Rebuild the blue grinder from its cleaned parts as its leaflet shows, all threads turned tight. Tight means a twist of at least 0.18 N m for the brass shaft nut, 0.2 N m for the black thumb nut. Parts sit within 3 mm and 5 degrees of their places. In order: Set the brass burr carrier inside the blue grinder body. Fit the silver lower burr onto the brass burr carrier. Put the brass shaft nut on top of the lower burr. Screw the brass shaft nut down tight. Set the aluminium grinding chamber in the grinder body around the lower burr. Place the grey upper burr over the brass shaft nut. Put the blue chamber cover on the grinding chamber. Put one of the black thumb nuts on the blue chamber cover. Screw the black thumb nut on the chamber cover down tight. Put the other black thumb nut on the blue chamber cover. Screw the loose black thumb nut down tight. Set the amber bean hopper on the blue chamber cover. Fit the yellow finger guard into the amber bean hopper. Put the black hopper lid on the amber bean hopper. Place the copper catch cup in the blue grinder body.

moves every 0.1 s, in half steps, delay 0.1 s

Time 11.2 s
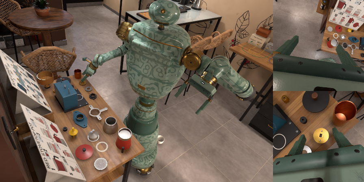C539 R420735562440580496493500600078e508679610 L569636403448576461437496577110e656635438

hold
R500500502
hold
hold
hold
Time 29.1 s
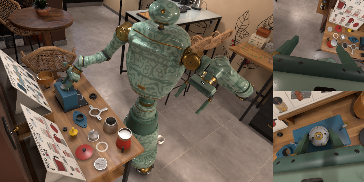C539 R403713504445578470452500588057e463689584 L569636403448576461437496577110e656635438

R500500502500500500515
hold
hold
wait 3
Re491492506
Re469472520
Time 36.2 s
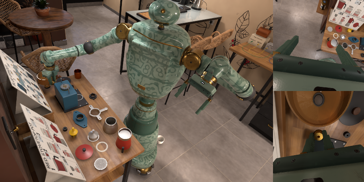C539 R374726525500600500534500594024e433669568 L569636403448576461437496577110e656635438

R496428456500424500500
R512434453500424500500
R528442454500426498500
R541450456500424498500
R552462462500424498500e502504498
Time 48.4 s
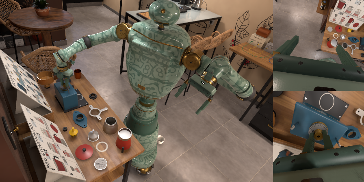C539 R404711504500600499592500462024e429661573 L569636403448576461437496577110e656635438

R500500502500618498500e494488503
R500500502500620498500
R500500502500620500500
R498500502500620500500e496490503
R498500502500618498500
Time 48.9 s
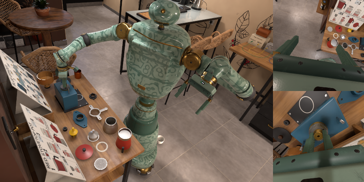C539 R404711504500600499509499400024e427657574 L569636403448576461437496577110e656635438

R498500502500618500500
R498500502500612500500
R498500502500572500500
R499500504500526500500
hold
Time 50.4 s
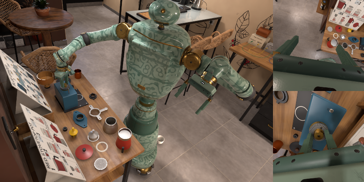C539 R404711504500600499478499402035e427656574 L569636403448576461437496577110e656635438

R500498500500382500500
R500500500500380500500
R500500500500382502500e506514499
R502500500500382500500
R502498500500382500500e507516497
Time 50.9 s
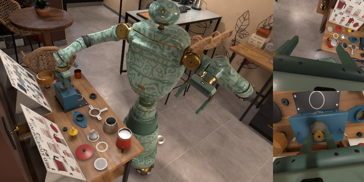C539 R404711504500600499576499435035e428659573 L569636403448576461437496577110e656635438

R500498500500382500500
R500500502500382500500
R500500500500382500500e507516497
R500500500498380500500
R500500500498380500500
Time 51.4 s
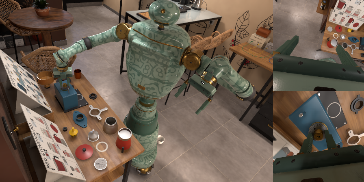C539 R404711504500600499593500538035e430663572 L569636403448576461437496577110e656635438

R500500502500382502500e509516494
R500498500500384502500
R502500500500382500500e511518492
R500500500500382500500
R500500500500382500500e511518492
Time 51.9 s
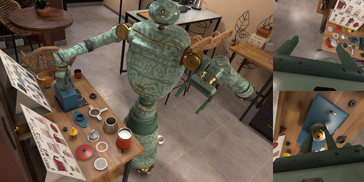C539 R404711504500600499510501600035e432667571 L569636403448576461437496577110e656635438

R500500500500382500500
R500500500498380500500e511518492
R500498500498380502500
R500498500500382502500e512520490
R500500500500408500500
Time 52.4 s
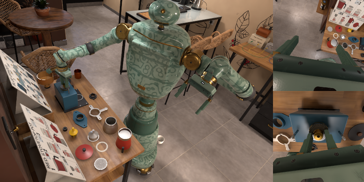C539 R404711504500600499416501555035e435671569 L569636403448576461437496577110e656635438

R500500500500454500500
hold
hold
hold
R502500502500500500465
hold
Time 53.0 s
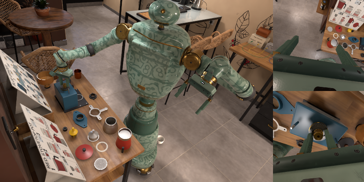C539 R404711504500600499404500526035e436673568 L569636403448576461437496577110e656635438

hold
R500498500
R500498500500526500500
R500500500500574500500e495490505
R500500500500606500500
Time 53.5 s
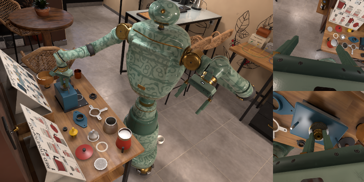C539 R404711504500600499406500533024e436673568 L569636403448576461437496577110e656635438

R500500500500616500500e489484508
R500500502500618500500
R500500502500618500500e491486508
R500500502500618500500
R500500502500620500500
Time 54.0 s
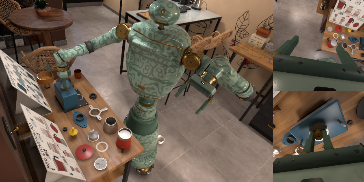C539 R404711504500600499479501598024e433669570 L569636403448576461437496577110e656635438

R500500502500620500500e491486506
R500500502500618500500
R500500502500618500500
R500500502500620500500e495486505
R500500502500620500500
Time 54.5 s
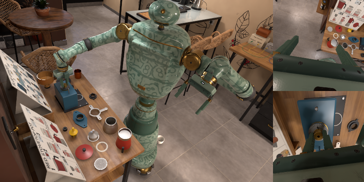C539 R404711504500600499577501564024e430664572 L569636403448576461437496577110e656635438

R500500502500620500500
R500500502500618500500e495488505
R500500502500618500500
R500500502500620500500
R500500502500618500500e495490505
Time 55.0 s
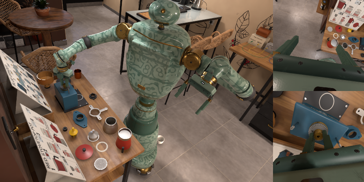C539 R404711504500600499592500461024e429661573 L569636403448576461437496577110e656635438

R500500502500620500500
R500500502500620500500
R500500502500618500500e497490505
R501500504500618500500
R500500502500618500500
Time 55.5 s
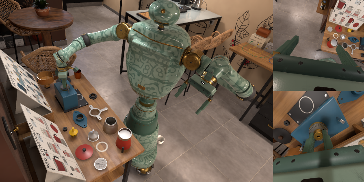C539 R404711504500600499508499400024e427657573 L569636403448576461437496577110e656635438

R500500502500618500500
R500500502500592500500e498496502
R500500502500548500500
hold
hold
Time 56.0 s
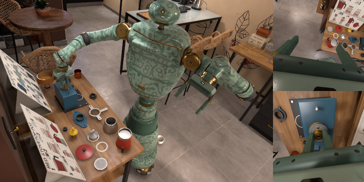C539 R404711504500600499430499429024e426655574 L569636403448576461437496577110e656635438

hold
R500500502500498500511
hold
hold
hold
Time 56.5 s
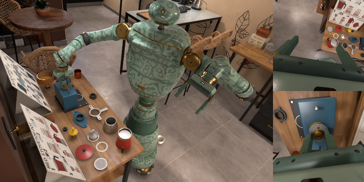C539 R404711504500600499430499429035e426655574 L569636403448576461437496577110e656635438

R500500500500474500500
R500500500500428500500
R500498500500394500500
R500498500500382500500e506512499
R500500500500382500500
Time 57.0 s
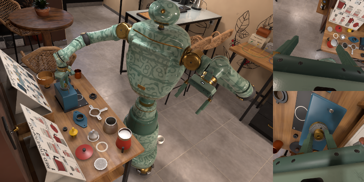C539 R404711504500600499478499402035e427656574 L569636403448576461437496577110e656635438

R500500500500382500500
R500500502500382500500e506514499
R500500502500380500500
R502500500500382500500
R500498500500382500500e507514495
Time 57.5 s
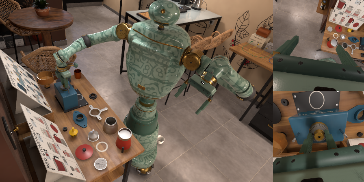C539 R404711504500600499576499436035e428660573 L569636403448576461437496577110e656635438

R500500500500382500500
R500500500500380500500
R500500500500380500500e507516497
R500498500500382502500
R502500500500382502500
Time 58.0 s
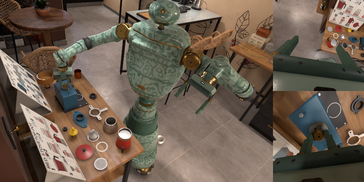C539 R404711504500600499592500538035e430663572 L569636403448576461437496577110e656635438

R502500500500382500500e509516494
R500500500500382500500
R500500500500382500500e511518494
R500498502500382500500
R500500502500380500500
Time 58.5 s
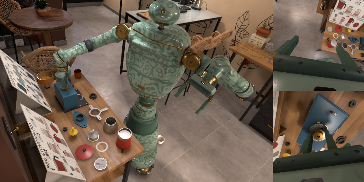C539 R404711504500600499509501600035e432667571 L569636403448576461437496577110e656635438

R500500500498380500500e511518494
R500500500498382500500
R500498500500382500500e512520490
R500498500500382502500
R502500500500408500500
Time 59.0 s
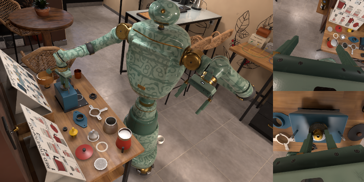C539 R404711504500600499416501554035e435671569 L569636403448576461437496577110e656635438

R500500500500454500500
R500500500500486500500
hold
hold
R500500500500502500465
hold
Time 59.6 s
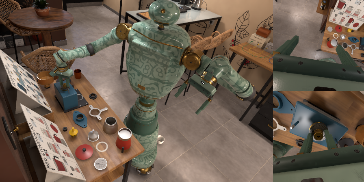C539 R404711504500600499403500525035e436673568 L569636403448576461437496577110e656635438

hold
hold
R500498502500526500500
R500498502500572500500e497494505
R500498502500606500500
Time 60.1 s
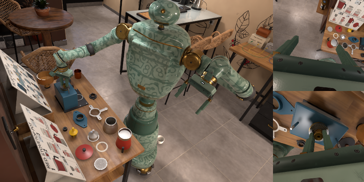C539 R404711504500600499405501532024e435672568 L569636403448576461437496577110e656635438

R500498502500618500500
R500498502500620500500e489484508
R500498502500620500500
R500498502500620500500
R500500502500618500500e491484506
